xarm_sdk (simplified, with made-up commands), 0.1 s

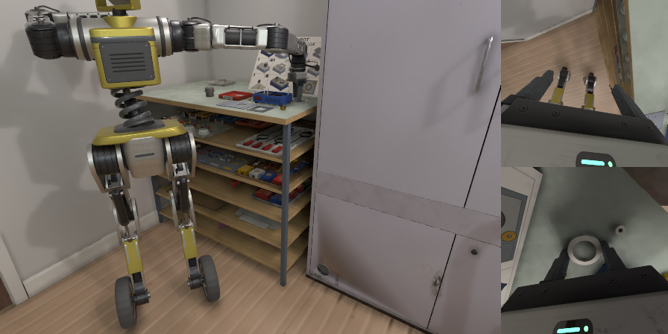R 128 -699 862, 0 0 -100, -98 22 0, 58. L 403 -2 1003, 0 0 -100, 0 -100 0, 110. Base. Camera -1120 -3 1156, 86 -31 -41, -35 -93 -3
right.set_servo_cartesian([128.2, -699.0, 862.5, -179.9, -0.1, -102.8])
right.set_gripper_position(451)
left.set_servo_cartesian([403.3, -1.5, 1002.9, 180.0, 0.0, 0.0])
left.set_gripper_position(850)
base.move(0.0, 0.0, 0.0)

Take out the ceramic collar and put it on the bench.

right.set_servo_cartesian([128.2, -699.1, 862.6, -179.9, -0.1, -102.8])
right.set_gripper_position(543)
left.set_servo_cartesian([403.3, -1.5, 1002.8, 180.0, 0.0, 0.0])
base.move(-0.1, -0.1, 0.0)
